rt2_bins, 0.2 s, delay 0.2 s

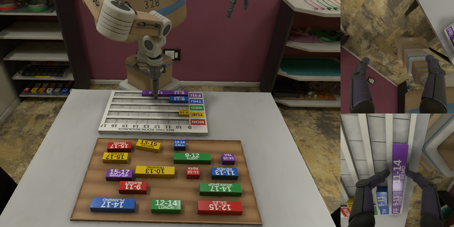R 245 -199 36, -5 6 -100, -64 76 8, 36, tips 0 -25 146, 0 27 146. L 339 242 291, 0 0 -100, 0 -100 0, 126, tips 0 75 146, 0 -74 147. Base. Camera 893 -857 661, -51 59 -63, 75 66 0

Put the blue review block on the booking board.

0 128 128 137 128 128 128 178 128 128 128 128 128 128 128 128 128 128 128 128 0 128 128 128 128 128 128 128 128 128
